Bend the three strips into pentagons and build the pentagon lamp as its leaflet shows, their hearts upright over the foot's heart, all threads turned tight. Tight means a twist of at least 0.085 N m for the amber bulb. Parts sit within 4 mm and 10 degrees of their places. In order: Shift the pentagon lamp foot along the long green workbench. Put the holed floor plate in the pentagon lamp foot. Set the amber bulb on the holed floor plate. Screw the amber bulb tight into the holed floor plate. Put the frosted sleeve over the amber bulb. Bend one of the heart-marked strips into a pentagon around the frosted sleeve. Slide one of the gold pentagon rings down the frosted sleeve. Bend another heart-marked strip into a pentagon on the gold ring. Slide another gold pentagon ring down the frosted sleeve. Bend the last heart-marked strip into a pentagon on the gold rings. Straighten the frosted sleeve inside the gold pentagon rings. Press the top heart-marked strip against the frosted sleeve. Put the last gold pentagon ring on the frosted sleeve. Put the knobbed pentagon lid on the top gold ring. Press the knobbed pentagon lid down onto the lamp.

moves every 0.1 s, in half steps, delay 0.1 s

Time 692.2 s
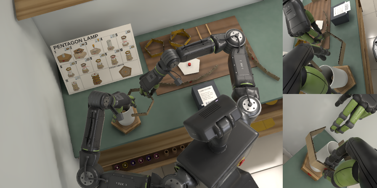C563 R480874443491599495411490456000t515538624i522552626m506553625r490543556l478542551e575838483 L451862418489599490426485434096t515510624i524394624m506395625r490461564l479462558e423844344

Ll500499501
L504500499499494498500t500491501i500513501m500510500l500499501
L508502500497478489500t500486501i500516501m500512500
L512504501496464480500t500485501i500514500m500512500
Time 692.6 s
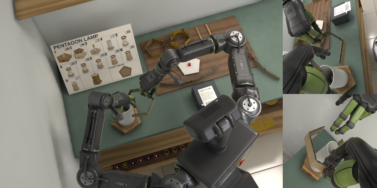C563 R480874443491599495411490456000t515538624i524552626m506553625r490543556l478542551e575838483 L452862418493599488431487429088t515506624i524405625m506402625r490460566l478461559e423845343

L512504501497460476500i500512500m500512500
L514504502499458477500t500493500i500513500m500512500
L515504500500458477500t500491499i500513500m500512500e496510465
L515506500502460478500t500499498i500512500m500512500
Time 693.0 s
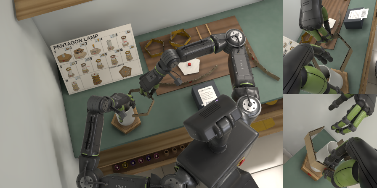C563 R480874443491599495411490456000t515538624i524552626m506553625r490543556l478542551e575838483 L455864419512598487451495413062t515494626i524419625m506414625r490460566l478461559e422848337

L513506500505460476500t500491499i500512500m500512500
L515506498505458476500t500490500i500507500m500512500
L515506498507458477500t500489500i500505500m500510500
L515506498509460478500t500489500i500503500m500505500
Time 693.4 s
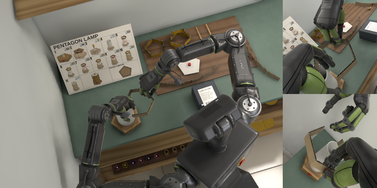C563 R480874442491599495411490456000t515538624i524552626m506553625r490543556l478542551e575838483 L459865420532595497480504402039t515484624i524431625m506429625r490460566l478461559e421852328

L515506498510460480500t500496500i500501500m500501500
L513506498511466484500t500489498i499507499m500506498r500500499l501500499
L509502497507482490500t500495500i500501500m500501500r499500500l501500500
Lt500490498i500504499m500505499r500500499
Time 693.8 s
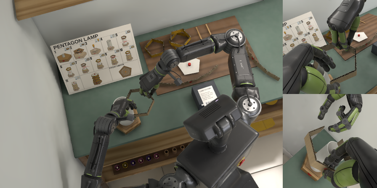C563 R480874442491599495411490456000t515538624i524552626m506553625r490543556l478542551e575838483 L462866420544589515508513401022t515473624i523437625m506435624r490460566l479461559e422854320

Lt500501501i501497501m500498501r500500501l500500501
Lt500501501
hold
Li500499500
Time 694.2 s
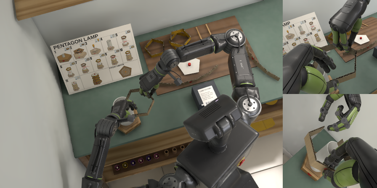C563 R480874443491599495411490456000t515538624i524552626m506553625r490543556l478542551e575838483 L462867420544589515508512401023t515472625i524434626m506434625r490460566l479461560e422854320

L504514499498496499500
L506532500498492499500t500495500i500505500m500503500
L505536497t500493500i500506500m500505500
L503528497i500506500
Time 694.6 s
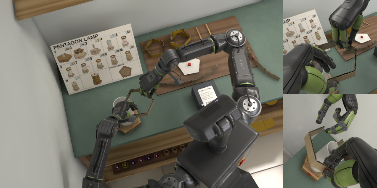C563 R480874442491599495411490456000t515538624i524552626m506553625r490543556l478542551e575838483 L462871420544589516512511401020t515470625i524436626m506435625r490460567l479461560e422856318

L502514499t500494500i500506500m500505500
Lt500494500i500506500m500505500
L502500499t500494500i500506500m500505500
Lt500494500i500507500m500505500
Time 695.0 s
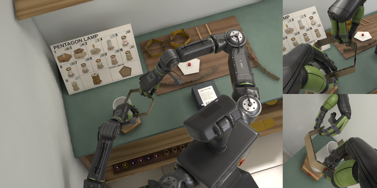C563 R480874442491599495411490456000t515538624i524552626m506553625r490543556l478542551e575838483 L462874420544589516512512401005t515463625i524444626m506441625r490460567l479461560e423857318

Lt500495500i499504500m500505500
Lt500498499i499502499m500505500
Lt500494498i499506498m500501499r500500499
Lt501487495i499506498m500502498r500500498l500500498
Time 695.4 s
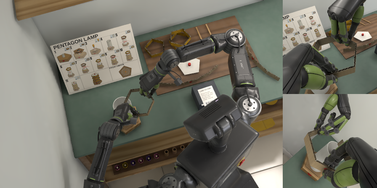C563 R480874442491599495411490456000t515538624i524552626m506553625r490543556l478542551e575838483 L462874420544588516512512401001t515463626i524447626m506446626r490460567l479461560e423857318

Lt502480493i499507497m500503497r500500497l501500497
Lt502480493i498507497m500505497r500500497
Rt502517493i497489495 Lr500500497l501499497
Rt501509497i498494498m500497499 Lt501482493r500500497
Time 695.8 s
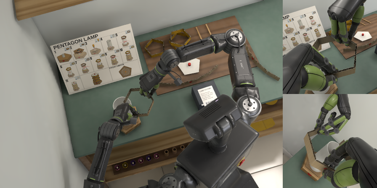C563 R480874442491599495411490456000t516538624i524552626m506553625r490543556l478542551e575838483 L462874420544589516512511401000t515461625i525448626m506446625r490460563l479461557e423857318

Rt501500500i500499500m500500501 Lr500500497l500500498
Rt500498500i500502500m500502500 Lr500500497l500500498
Rt500496500i500506501m500504500
Rt500496500i501507501m500505500 Lt502482494r500499497l500499498
